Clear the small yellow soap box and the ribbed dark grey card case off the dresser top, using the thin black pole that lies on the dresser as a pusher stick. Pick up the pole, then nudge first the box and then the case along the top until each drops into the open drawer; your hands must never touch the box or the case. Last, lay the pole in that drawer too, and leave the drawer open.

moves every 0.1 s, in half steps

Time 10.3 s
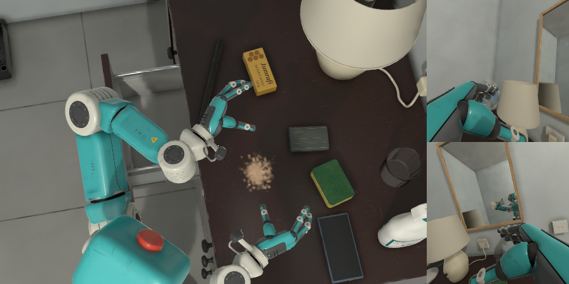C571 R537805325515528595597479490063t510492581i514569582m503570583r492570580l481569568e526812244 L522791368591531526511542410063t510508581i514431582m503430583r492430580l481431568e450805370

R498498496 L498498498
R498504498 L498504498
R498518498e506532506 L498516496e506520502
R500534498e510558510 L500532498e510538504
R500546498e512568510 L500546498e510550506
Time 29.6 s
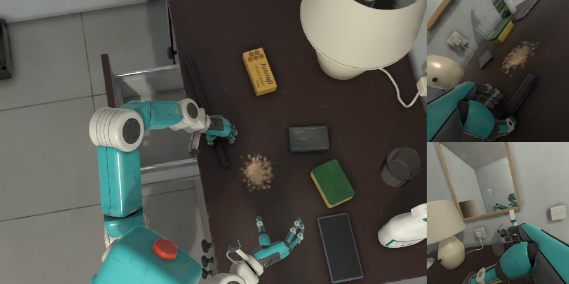C571 R537829325515528595597479490063t510492581i514569582m503570583r492570580l481569568e531843248 L512892386506599487401504483029t510489582i514450583m503450582r492449580l482448572e459823368

hold
hold
L496498498
L494498504502502500500
L494498510
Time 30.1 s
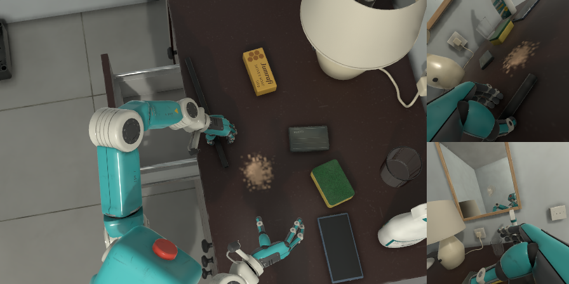C571 R537829325515528595597479490063t510492581i514569582m503570583r492570580l481569568e531843248 L512892387506599487401504484029t510489582i514450583m503450582r492449580l482448572e459823367

L493498518500504500500
L491498524
L489498526500504500500
L489498526500504500500
L491500522500504500500
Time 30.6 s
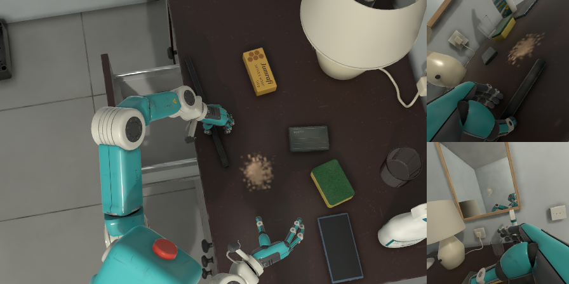C571 R537829325515528595597479490063t510492581i514569582m503570583r492570580l481569568e531843248 L510892393505599487401504487029t510489582i514450583m503450582r492449580l482448572e460825369

L493502516
L494504506502502500500
L496504500
L498502498
L498502498
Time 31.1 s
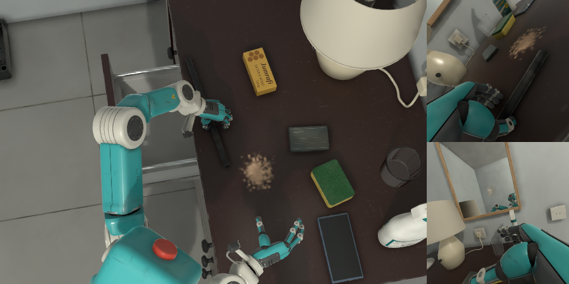C571 R537829324515528595597479490063t510492581i514569582m503570583r492570580l481569568e531843248 L509893396505599487401504489029t510489582i514450583m503450582r492449580l482448572e460827370

hold
hold
L494500496t500495500i500505500m500504500r500505500l500503500
L490498494
Li500505500m500504500r500505500l500503500
L496496496t500497500i500505500m500504500r500505500l500504500
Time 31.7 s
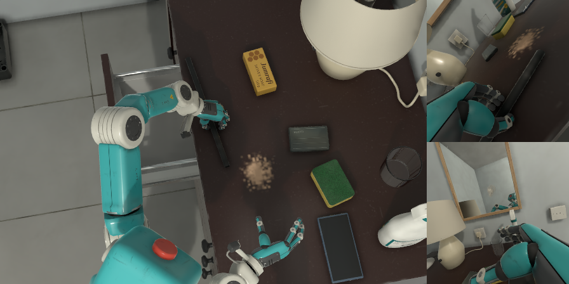C571 R537829325515528595597479490063t510492581i514569582m503570583r492570580l481569568e531843248 L508893396505599487401504489020t510484582i514455583m503454582r492454580l481451572e459827370

Lt500497500i500505500m500504500r500505500
Lt500497500i500505500m500504500r500505500l500505500
Lt500497500i500505500m500504500r500505500l500505500
Lt500497500i500505500m500504500r500505500l500506500
Lt500501500i500501499m500504500r500505500l501506500
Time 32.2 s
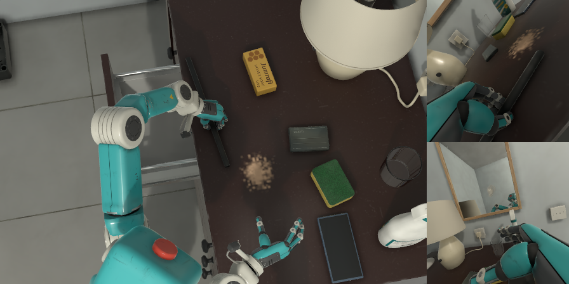C571 R537829325515528595597479490063t510492581i514569582m503570583r492570580l481569568e531843248 L508893396505599487401504489012t510482582i514460583m503460582r492461580l481458573e459826370

Li500500499m500504500r500505500l501507500
Lm500505500r500505500l500506500
Lm500505500l500505499
Li500499500m500505500
Lt501490498i500503499m500501499r500500499l500500499
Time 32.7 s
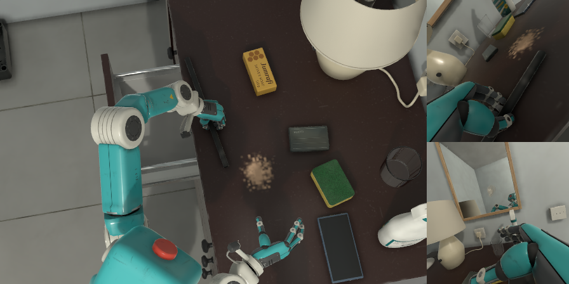C571 R537829325515528595597479490063t510492581i514569582m503570583r492570580l481569568e531843248 L508893396505599487401504489012t510485582i514460582m503465583r491467581l482466572e459826370

Lt501481494i500507498m500502498l500499500
Lt502476491i500510496m500503497
Lt501480492i499510496m501506496
Li499512495m501509495r501504498l500501500
Lt500482493l500497500
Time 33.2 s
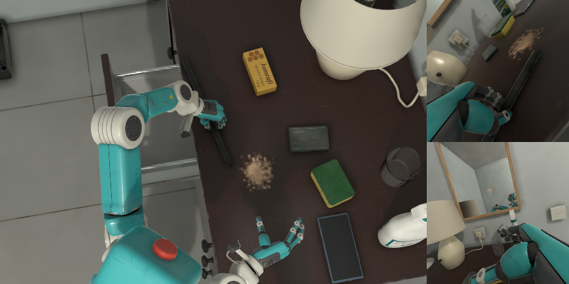C571 R537829325515528595597479490063t510492581i514569582m503570583r492570580l481569568e531843248 L508893396505599487401504489008t511480581i513461582m503463583r491466580l482466572e459826370

Li500510496l500496500
Li500509497r501503499
Ll500495500
Ll500495500
Lt500481492
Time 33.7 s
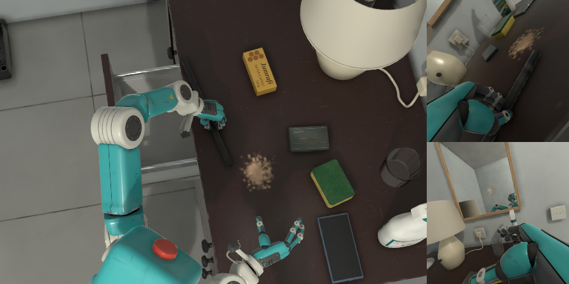C571 R537829325515528595597479490063t510492581i514569582m503570583r492570580l481569568e531843248 L508893396505599487401504489008t511480582i513461582m503464583r492466580l482458572e459826370

hold
hold
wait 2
L498482496504500496500
L500464496508500492500
L508450498513500485500
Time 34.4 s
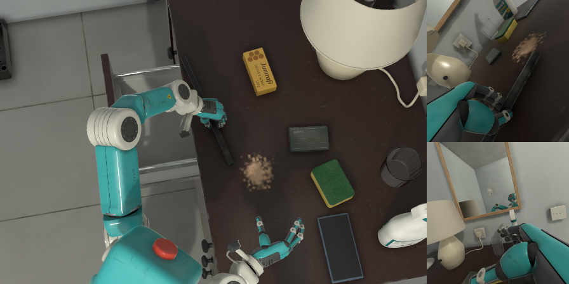C571 R537829325515528595597479490063t510492581i514569582m503570583r492570580l481569568e531843248 L508888396509599491401508489008t511480582i513461583m503464583r492467580l482457572e457825368

L520444499517500481500
L546452502517500475500
L572462507517502471500
L588472511515502467500
L597478512515504467500
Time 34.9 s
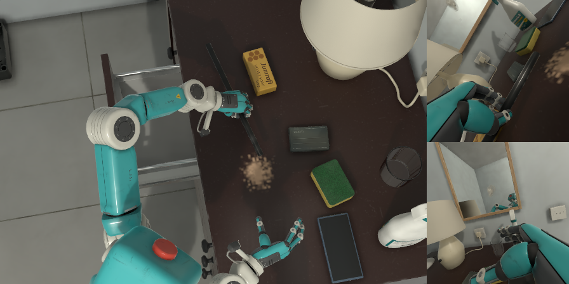C571 R538829325515528595597479490063t510492581i514569582m503570583r492570580l481569568e531843248 L526878398533594505406534493008t511480582i513461583m503464583r492467580l482457572e457827369

L601484512511504470500
L599488512507502474500
L589494513503500478500
L579496513499500482500
L570498511499502484500
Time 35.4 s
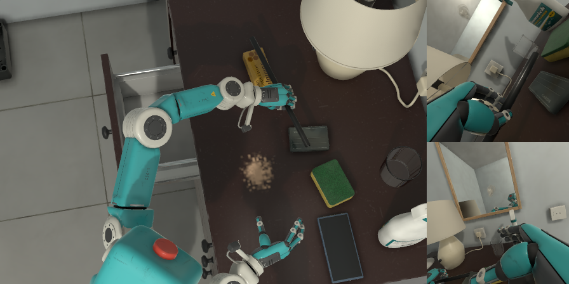C571 R538829325515528595597479490063t510492581i514569582m503570583r492570580l481569568e531843248 L551875402551585508414552497008t511480582i513461583m503464583r492467580l482457572e472839374

L562500508499502486500
L544502502500500490500
L520500497
hold
hold
